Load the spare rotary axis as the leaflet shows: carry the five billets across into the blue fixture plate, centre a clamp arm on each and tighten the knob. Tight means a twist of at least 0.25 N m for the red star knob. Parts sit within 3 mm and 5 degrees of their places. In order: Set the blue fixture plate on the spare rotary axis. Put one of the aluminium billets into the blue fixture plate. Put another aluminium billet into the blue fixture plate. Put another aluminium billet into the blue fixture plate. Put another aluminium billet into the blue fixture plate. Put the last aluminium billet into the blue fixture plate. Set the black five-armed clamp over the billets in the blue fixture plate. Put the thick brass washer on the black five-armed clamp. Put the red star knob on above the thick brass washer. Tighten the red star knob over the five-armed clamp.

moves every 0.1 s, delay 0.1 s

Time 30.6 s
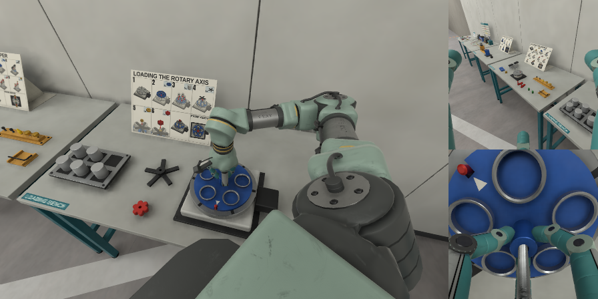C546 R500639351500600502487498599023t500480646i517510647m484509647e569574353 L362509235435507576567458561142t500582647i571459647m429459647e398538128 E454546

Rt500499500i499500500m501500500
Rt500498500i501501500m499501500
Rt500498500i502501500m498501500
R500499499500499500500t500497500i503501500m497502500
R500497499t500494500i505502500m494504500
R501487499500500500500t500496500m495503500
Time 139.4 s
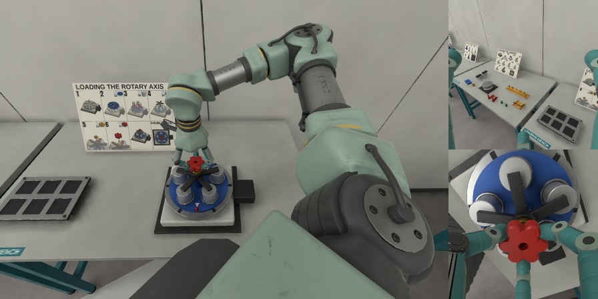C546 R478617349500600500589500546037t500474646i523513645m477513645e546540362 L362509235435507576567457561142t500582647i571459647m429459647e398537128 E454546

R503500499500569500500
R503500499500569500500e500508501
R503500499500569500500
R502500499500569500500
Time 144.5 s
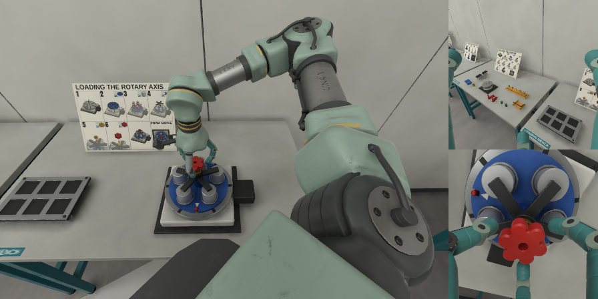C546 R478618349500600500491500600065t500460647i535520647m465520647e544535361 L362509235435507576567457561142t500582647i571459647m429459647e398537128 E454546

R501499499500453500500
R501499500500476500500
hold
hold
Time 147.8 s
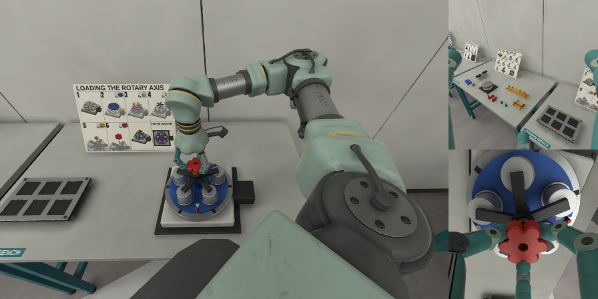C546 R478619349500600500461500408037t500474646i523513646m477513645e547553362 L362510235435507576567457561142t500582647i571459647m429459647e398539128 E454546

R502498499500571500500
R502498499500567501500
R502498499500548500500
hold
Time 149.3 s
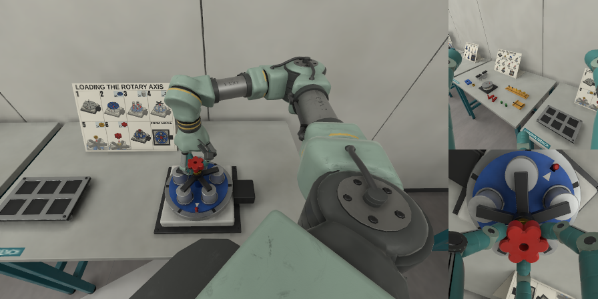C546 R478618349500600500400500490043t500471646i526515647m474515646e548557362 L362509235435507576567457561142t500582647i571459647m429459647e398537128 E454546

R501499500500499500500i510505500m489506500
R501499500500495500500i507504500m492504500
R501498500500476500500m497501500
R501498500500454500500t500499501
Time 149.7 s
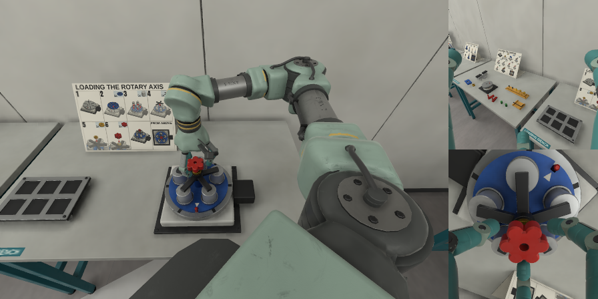C546 R478618349500600500401500486065t500460646i535520647m464521646e547556362 L362509235435507576567457561142t500582647i571459647m429459647e398537128 E454546

R501498500500437500500
R501499499500431500500e498487501
R501498499500429500500
R501498499500428500500
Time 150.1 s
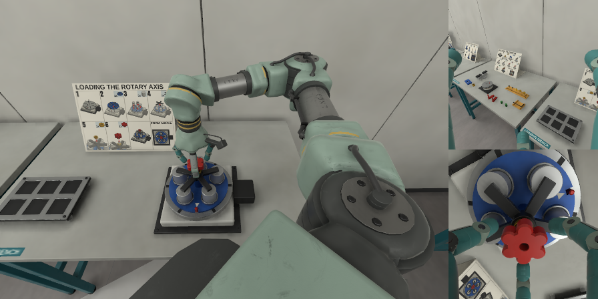C546 R478618349500600500428500431065t500460647i535520647m465520646e547554362 L362509235435507576567457561142t500582647i571459647m429459647e398537128 E454546

R501499499500428500500
R501499500500428500500
R501499500500428500500e498486500
R501499500500428500500
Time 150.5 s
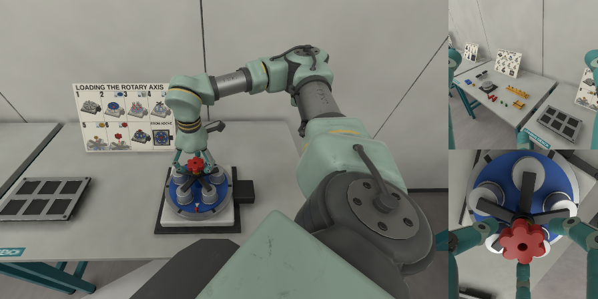C546 R478618349500600500518500402065t500460647i535520647m465520646e547549362 L362509235435507576567457561142t500582647i571459647m429459647e398538128 E454546

R501498499500428500500
R501498499500428500500
R501498499500428500500
R501499500500429500500
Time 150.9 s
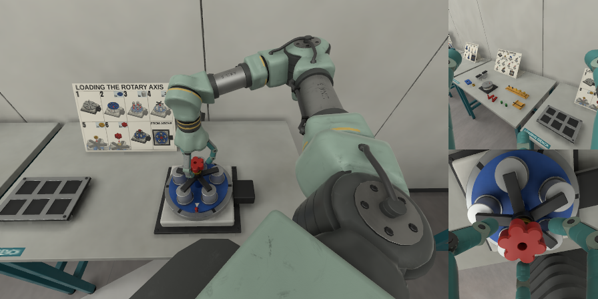C546 R478618349500600500581500441065t500460647i535520647m465520646e546545362 L362509235435507576567457561142t500582647i571459647m429459647e398538128 E454546

R501499500500429501500
R501499500500428500500e496487499
R501499499500428500500
R501499499500428500500
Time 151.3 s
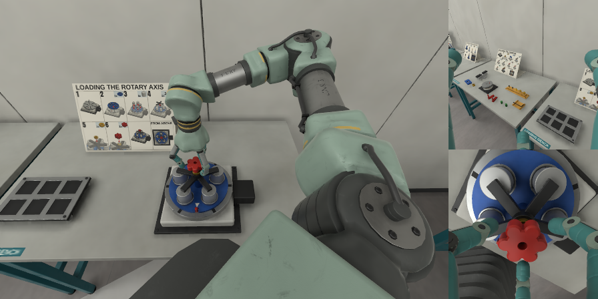C546 R478618349500600500594500535065t500460647i535520647m465520646e545540362 L362509235435507576567458561142t500582647i571459647m429459647e398537128 E454546

R501499499500428500500
R501499500500428500500
R501499500500428500500
R502499500500428500500
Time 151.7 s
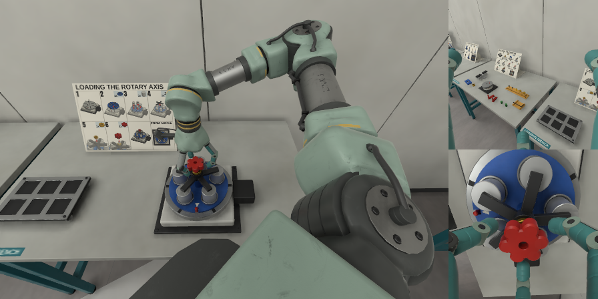C546 R478618349500600500544500590065t500460647i535520647m465520646e545538361 L362509235435507576567457561142t500582647i571459647m429459647e398537128 E454546

R501498500500428500500e497488499
R501498499500432500500
R501499499500453500500
R501499499500476500500
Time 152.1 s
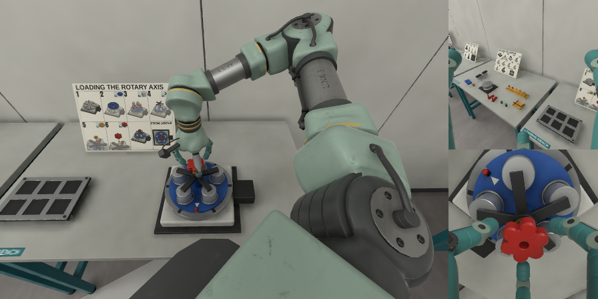C546 R478618349500600500452500588065t500460647i535520647m465520646e543534361 L362509235435507576567457561142t500582647i571459647m429459647e398538128 E454546

hold
R501499500
hold
Rt500505500i496498500m503498500
Rt500506500m504498500
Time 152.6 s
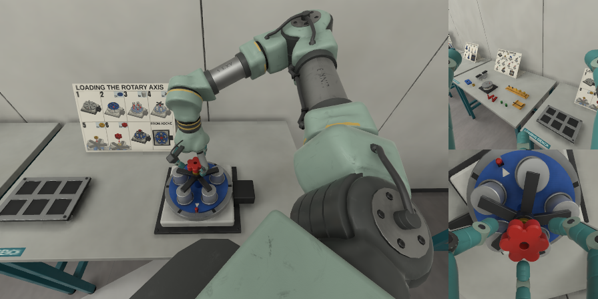C546 R478618349500600500442500581065t500460647i535520647m465520646e543534361 L362509235435507576567457561142t500582647i571459647m429459647e398538128 E454546

R500500500t500506500i496497500m504498500
Rt500506500i495497500m504498500
Rt500506500m504498500
Rt500506500i495498500m504498500
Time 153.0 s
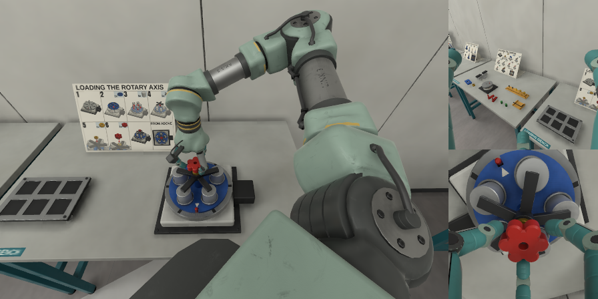C546 R478618349500600500442500581054t500467647i531518647m469518646e543534361 L362509235435507576567457561142t500582647i571459647m429459647e398538128 E454546

R502499499500504500500t500506500i495498500m504498500
R502499499500524500500t500501499i495497500m504498500
R501499500500547501500i496497500m504498500
R501499500500564501500i500500499m504497500
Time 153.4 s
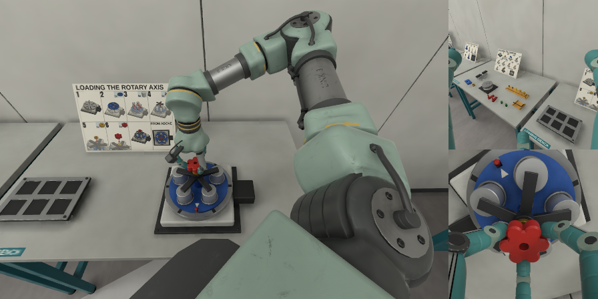C546 R478618349500600500448500586044t500472647i526515647m473516646e543534361 L362509235435507576567457561142t500582647i571459647m429459647e398538128 E454546

R501499500500570500500t500514496i486493494m513492495e500507501
R501499500500572500500t500526489i472485485m525485486
R501499500500572500500t500533483i463479475m534480476
R501499500500573500500m533480477
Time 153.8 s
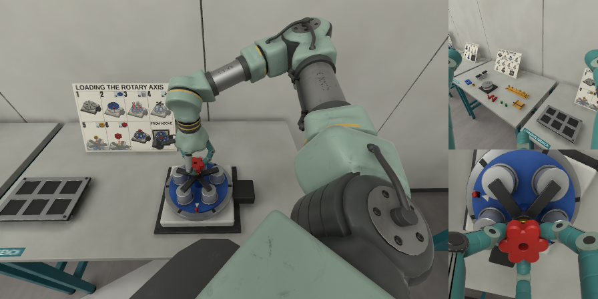C546 R478618349500600500526500597039t500473646i524514646m476514646e544537361 L362509235435507576567458561142t500582647i571459647m429459647e398538128 E454546

R502498500500572500500
R502498500500572500500t500530484i466479476
R502498500500572500500i466479477
R502498500500572500500e501509501
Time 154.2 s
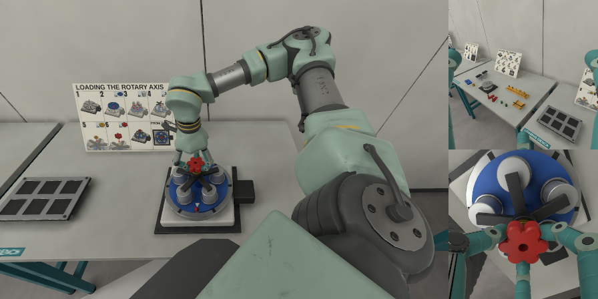C546 R478619349500600500591500542037t500474646i523514646m477513645e545541362 L362509235435507576567457561142t500582647i571459647m429459647e398538128 E454546

R502498500500572500500
R502498500500572500500
R502498500500572500500
R502498499500572500500i467478477
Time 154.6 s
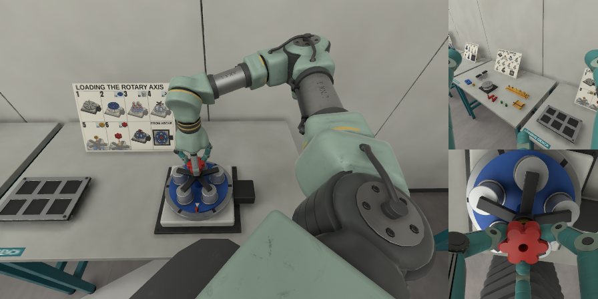C546 R478619349500600500591500458037t500474646i522514646m476513645e546545362 L362509235435507576567457561142t500582647i571459647m429459647e398538128 E454546

R502498499500572500500e501509501
R501498499500572500500
R501498500500573500500
R501498499500572501500
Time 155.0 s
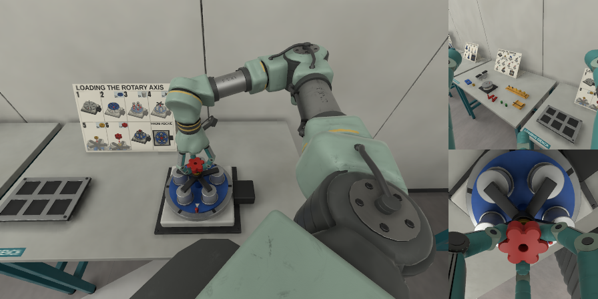C546 R478620349500600500526500403037t500474646i522514646m476513645e547550362 L362510235435507576567457561142t500582647i571459647m429459647e398539128 E454546

R502498499500572501500
R501498499500572501500i468477477e499511500
R501498500500572500500
R501498500500572500500
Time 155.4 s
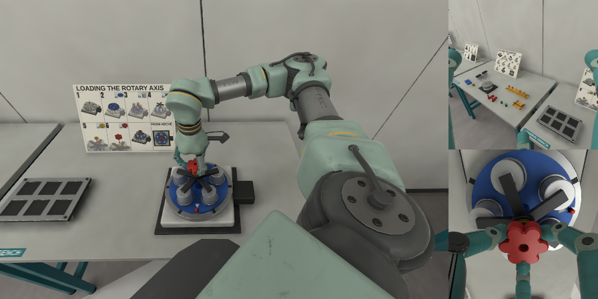C546 R478619349500600500433500425037t500474646i523514646m477514645e547555362 L362510235435507576567458561142t500582647i571459647m429459647e398539128 E454546

R501498500500568500500
R501498500500548501500
R501498500500525501500
hold
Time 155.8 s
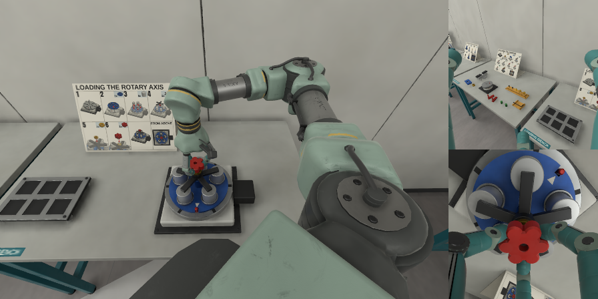C546 R478619349500600500401500488037t500474646i523513646m477514645e548558362 L362509235435507576567457561142t500582647i571459647m429459647e398538128 E454546

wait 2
Rt500523489i474482484m526484485
Rt500508497i490493496m509494496
R501498500500499500500t500499500i501500500m499500500
Rt500498500i501501500m498501500
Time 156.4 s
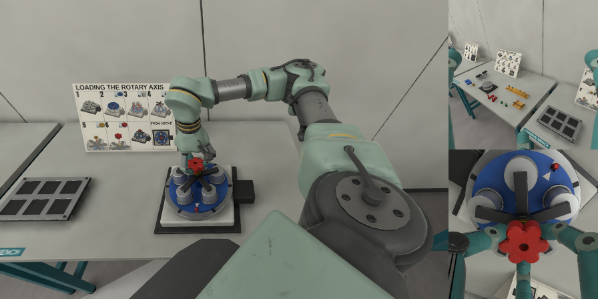C546 R478619349500600500400500491039t500473646i524514646m476514646e548558362 L362509235435507576567457561142t500582647i571459647m429459647e398538128 E454546

Rt500497500i502501500m498501500
Rt500497500i503502500m497502500
R501499499500499500500t500489500i510506500m490506500
R501499499500495500500t500489500i510506500m491505500
